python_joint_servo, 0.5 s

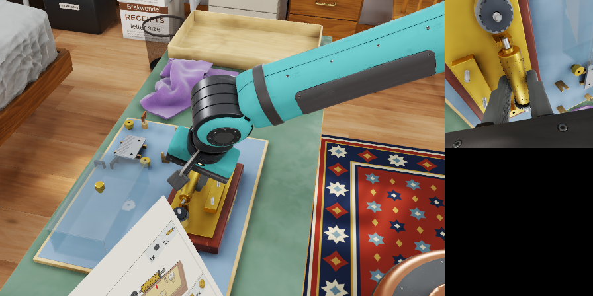R joints -18 2 113 -22 52 114, 690 136 71, 32 -20 -93, 95 13 29, 21. Camera 429 679 662, 27 -71 -65, -93 -37 2
arm.servo_j([-0.314, 0.042, 1.973, -0.376, 0.907, 1.983])
arm.gripper.move(0.021)

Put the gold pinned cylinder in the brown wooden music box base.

arm.servo_j([-0.313, 0.048, 1.986, -0.381, 0.890, 1.991])
arm.gripper.move(0.012)
